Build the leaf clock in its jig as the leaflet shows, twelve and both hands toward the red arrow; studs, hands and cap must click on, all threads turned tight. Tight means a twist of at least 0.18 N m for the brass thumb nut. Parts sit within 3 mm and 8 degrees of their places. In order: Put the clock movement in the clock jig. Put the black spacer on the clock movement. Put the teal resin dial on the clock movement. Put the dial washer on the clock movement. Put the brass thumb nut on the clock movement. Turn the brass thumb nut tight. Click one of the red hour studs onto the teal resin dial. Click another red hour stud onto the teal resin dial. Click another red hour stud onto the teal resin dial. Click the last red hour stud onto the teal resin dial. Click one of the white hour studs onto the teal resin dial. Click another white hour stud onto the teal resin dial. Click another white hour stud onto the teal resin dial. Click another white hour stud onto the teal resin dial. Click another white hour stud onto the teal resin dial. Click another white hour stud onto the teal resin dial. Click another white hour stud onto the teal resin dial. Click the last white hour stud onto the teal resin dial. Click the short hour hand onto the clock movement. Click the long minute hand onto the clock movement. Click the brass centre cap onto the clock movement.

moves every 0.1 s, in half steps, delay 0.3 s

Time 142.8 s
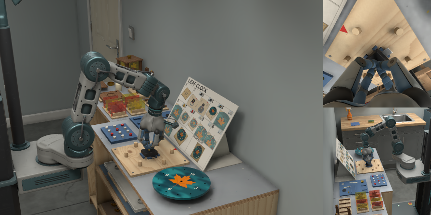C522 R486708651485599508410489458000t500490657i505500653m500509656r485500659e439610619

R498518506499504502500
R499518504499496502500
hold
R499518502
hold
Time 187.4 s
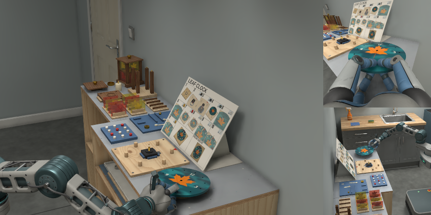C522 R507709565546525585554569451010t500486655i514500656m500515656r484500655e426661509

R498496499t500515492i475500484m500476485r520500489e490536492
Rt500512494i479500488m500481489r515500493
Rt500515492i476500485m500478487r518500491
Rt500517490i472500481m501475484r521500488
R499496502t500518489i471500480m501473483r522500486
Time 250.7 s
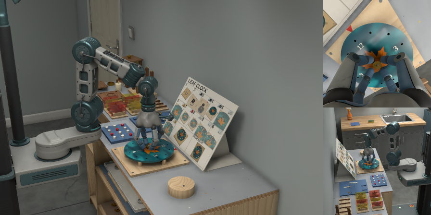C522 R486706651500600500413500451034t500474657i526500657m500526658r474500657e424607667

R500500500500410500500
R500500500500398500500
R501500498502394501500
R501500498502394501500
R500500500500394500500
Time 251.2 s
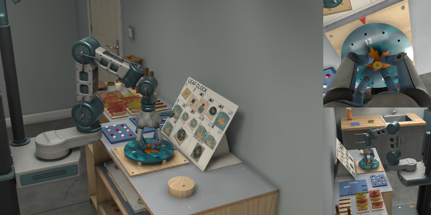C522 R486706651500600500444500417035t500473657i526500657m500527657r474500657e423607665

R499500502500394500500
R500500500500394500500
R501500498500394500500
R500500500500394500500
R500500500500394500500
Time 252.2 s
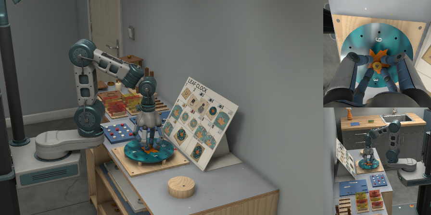C522 R486706651501600500596499472035t500473657i526500657m500527657r474500657e421607655

R500500500500394500500
R500500500500394500500
R498500499500394500500
R500498500500394500500
R500500500500394500500
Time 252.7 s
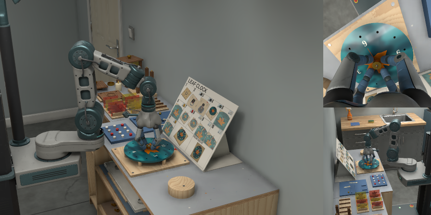C522 R486706651500600500575500566035t500473657i526500657m500527657r474500657e422607649

R500500500500394500500
R500500500500394500500
R500500500500394500500
R500500500500404500500t500504500i496500500m500495500r505500500
R501498498500418500500
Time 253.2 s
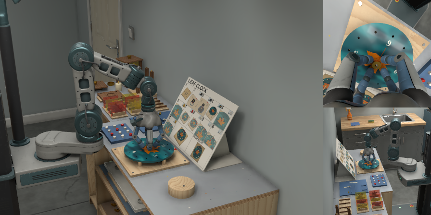C522 R486706651500600500476500597035t500473657i526500657m500527657r474500657e422607642

R500498500500444500500t500504500i496500500m500495500r505500500
R500500500500474500500t500504500i495500500m500495500r505500500
Rt500504500m500495500r505500500
Rt500504500i495500500m500495500r501500500
Rt500502499i496500498m500495498r505500498
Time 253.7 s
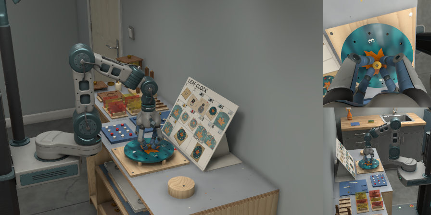C522 R486706651500600500414500551027t500477657i523500657m500522658r478500657e423607637

R500502500500516500500t500507496i489500494m500488493r512500493
R500502500500542500500t500511494i482500490m500481489r520500489
R500500500500570500500t500510495i484500492m500484491r517500491
R500500500500592500500t500510495m500484491r517500491
R500500500500604500500t500511495i482500491m500482491r518500491
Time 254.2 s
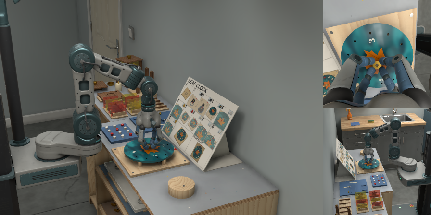C522 R486706651500600500417500556021t500479657i520500657m500519657r480500657e423607637

R500500500500606500500
R500500500500608500500
R498500499500608500500
R498500499500606500500
R498500499500606500500
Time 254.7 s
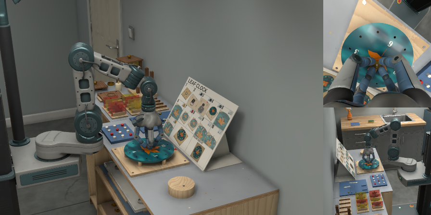C522 R486706651500600500490500600019t500480656i519500657m500518657r481500657e422607642

R498500499500608500500
R497500501500608500500
R497502501499608502500
R500502500501606503500
R498500499500606500500
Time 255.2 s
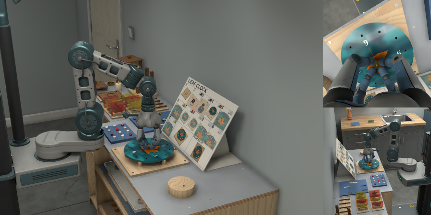C522 R486706651501600500579500562019t500481656i519500657m500518657r481500657e421607648

R497500501500606500500
R497502501500608500500
R499502502500608500500
R499502502500606500500
R499502502500606500500
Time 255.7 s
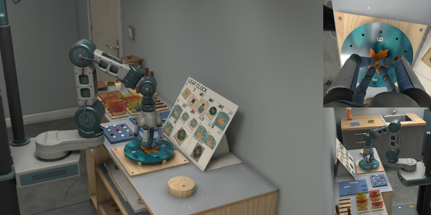C522 R486706651500600500595500467019t500481656i519500657m500519657r481500657e422607655

R499502502500606500500
R499502502500608500500
R499502502500608500500
R499502502500606500500
R499502502500606500500t500509495m499482490r518500490
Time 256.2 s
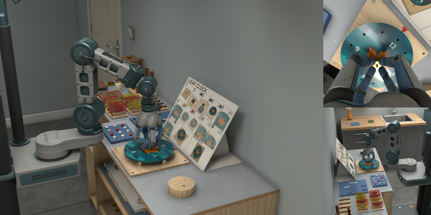C522 R486706651500600500524500403019t500481656i519500657m500519657r481500657e423607661

R499502502500606500500
R499502502500598500500
R499500502500582500500t500508496i484500491r517500491
R501502503500556500500t500504499i490500495m499489494r510500495
R501502503500526500500t500500501i495500497m499495497r504500498
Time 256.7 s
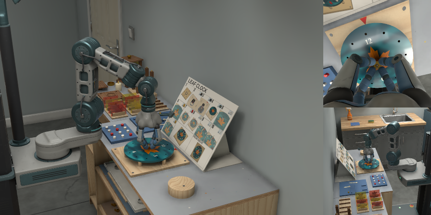C522 R486706651500600500432500427018t500481656i519500657m500518657r482500657e423607666

Rt500498501r501500500
Ri498500500m500499500r502500500
Rt500499501i497500499m500497499r503500499
R502504501t500498501i498500500m500499500r501500500
R502502501t500494502i504500501m500505501r495500501
R502502501499484502500t500490503i510500503m500512503r489500503
R502502501500456500500t500489503i512500503m500514503r486500503
R502502501500428500500i514500504m500512503r488500503
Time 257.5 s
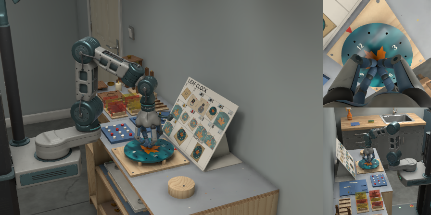C522 R486705651500600500411500455008t500485654i514500654m500512654r487500654e423607667

R502502501500406500500m500506502r494500502
R500500500500396500500i504500501m500502501r498500501
R500500500500392500500i499500500
R501500498500392500500i499500500
R501500498500394500500
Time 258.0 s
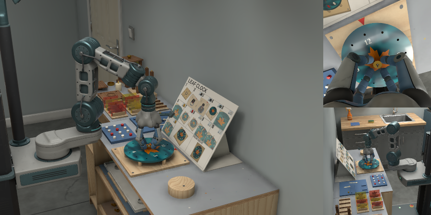C522 R486706651500600500442500419033t500474657i527500658m500526657r474500657e423607666

R500500500500394500500
R500500500500392500500e497500473
R500500500501392503500
R501500498501394503500
R500500500500394500500
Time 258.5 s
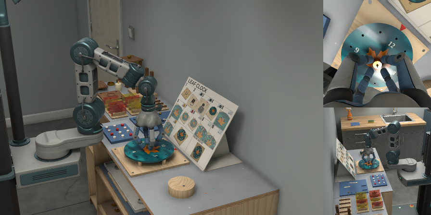C522 R486706651501600500537499407034t500474657i527500658m500527658r473500658e422607662

R499500502500394500500
R500500500500394500500
R501502498500392500500
R500502500500392500500
R500500500500394500500
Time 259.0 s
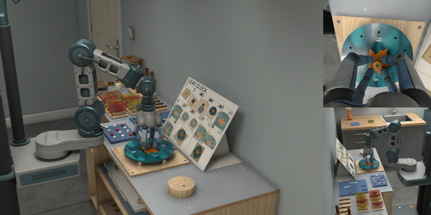C522 R486705651500600500598500481034t500474657i527500658m500527658r474500658e421607655

R500500500500394500500
R500500500500394500500
R500500500500392500500
R500500500500392500500
R500500500499394502500
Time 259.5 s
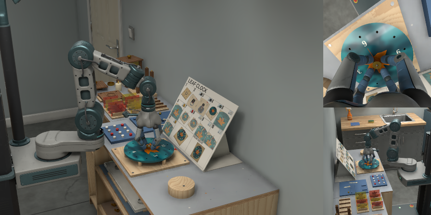C522 R486706651500600500569500572034t500474657i527500658m500527658r474500658e421607648

R500500500500394500500
R500500500500394500500
R501500498500394500500
R501500498500402500500t500504501i494500500m500494500r506500500
R500500500500418500500
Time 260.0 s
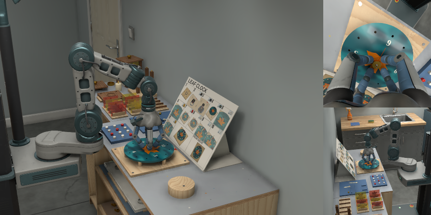C522 R486706651500600500477500597034t500474657i527500658m500527658r474500658e422607641

R498500499500444500500t500505500i494500500r506500500
R500500500500474500500t500506500i494500500m500494500r506500500
Rt500506500i494500500m500494500r501500500
Rt500502499i498500499m500498499r503500499
Rt500506496i491500495m500491495r510500495
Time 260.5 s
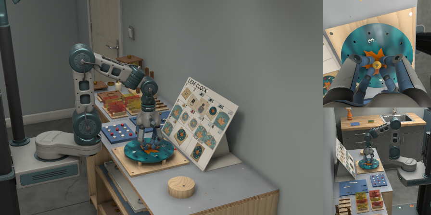C522 R486706651500600500414500551025t500477658i522500658m500522658r478500658e423607637

R500502500500516500500t500510494i484500491m500484491r518500491
R500500500500542500500t500511494i482500490m500482490r519500490
R500500500500570500500t500511495m500483491
R500500500500592500500
R500500500500602500500t500506497i489500495m500490495r511500494
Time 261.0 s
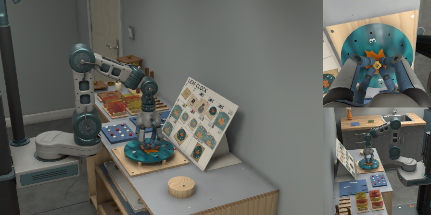C522 R486706651500600500415500552020t500480657i520500658m500519657r480500658e423607637

R500502500500606500500t500503498i493500497m500494497r508500496
R499502502500608500500
R500500500500608500500
R500500500500606500500
R500500500500606500500
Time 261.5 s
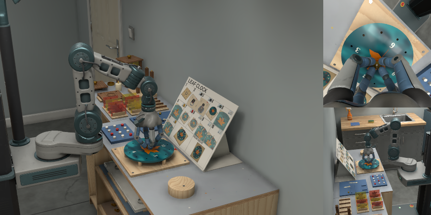C522 R486706651500600500470500595019t500481657i519500657m500519657r481500657e423607641

R500500500500608500500
R500502500500608500500
R500502500500606500500
R498500499500606500500
R498500499500606500500
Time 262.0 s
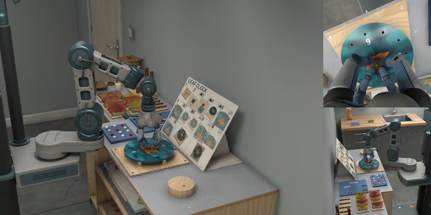C522 R486706651500600500572500570020t500480656i519500657m500519657r480500657e422607648

R499502502500608500500
R499502502500608500500
R499500502500606500500
R500500500500606500500
R500500500500606500500
